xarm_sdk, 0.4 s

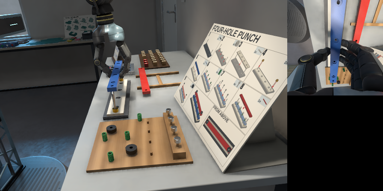R 612 -1 117, 7 0 -100, 99 8 7, 24, tips 0 -25 175, 30 23 178, 0 23 178, -30 23 178. Base. Camera 768 -801 360, -7 91 -40, 100 4 -8
arm.set_servo_cartesian([612.4, -1.1, 117.4, 176.0, 0.3, 94.4])
arm.set_gripper_position(134)
arm.move_thumb(0.0, -24.7, 175.2)
arm.move_index(30.3, 22.8, 177.8)
arm.move_middle(0.0, 22.6, 177.8)
arm.move_ring(-30.3, 22.5, 177.8)
base.move(0.0, 0.0, 0.0)

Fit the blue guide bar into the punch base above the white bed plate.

arm.set_servo_cartesian([611.9, -0.8, 106.8, 176.0, 0.3, 94.3])
arm.set_gripper_position(51)
arm.move_thumb(0.0, -1.7, 166.1)
arm.move_index(30.3, 10.5, 173.3)
arm.move_middle(0.0, 10.4, 173.3)
arm.move_ring(-30.3, 10.3, 173.2)
